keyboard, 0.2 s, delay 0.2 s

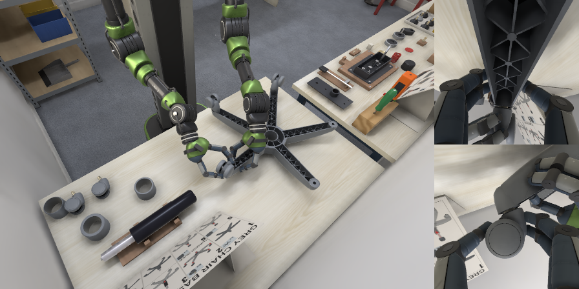R 59 744 408, 82 38 -42, 54 -30 79, 43, tips 0 -28 145, 12 31 146, -12 32 147. L 113 794 452, -45 79 -42, 69 0 -73, 29, tips 0 23 144, 12 -24 146, -12 -24 146. Base. Camera 855, 4 83 56, 100 -4 0

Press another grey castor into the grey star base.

R> a6 r5 w3 z2 thumb 0 -13 3 index 0 13 3 middle 0 12 3 L> d1 r4 w1 z2 thumb 0 12 3 index 0 -11 3 middle 0 -11 3
